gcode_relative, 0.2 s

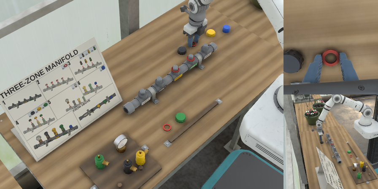R 611 -151 15, -1 0 -100, -10 -99 0, 32. Base. Camera -47 947 1228, 41 -46 -79, -75 -67 0

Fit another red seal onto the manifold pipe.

G91 G1 X-2.1 Y8.6 Z24.7 A0.0 B0.0 C0.0 S22.4
